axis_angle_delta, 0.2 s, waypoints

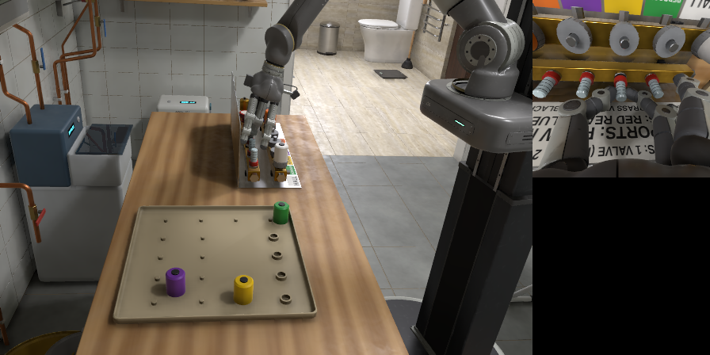R 514 -367 108, 29 1 -96, 16 98 6, 11, tips 0 -18 175, 30 95 176, 0 16 178, -30 97 176. Base. Camera 891 944 677, -28 -84 -47, -96 28 6

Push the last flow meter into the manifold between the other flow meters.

position: -0.1 0.0 -0.3; rotation: -0.67 -0.73 -0.12 0.1; gripper: 0.0; thumb: 0.0 2.3 -1.1; index: 0.0 0.1 -0.1; middle: 0.0 -3.6 -2.0; ring: 0.0 0.0 0.0
base: 0.0 0.0 0.0
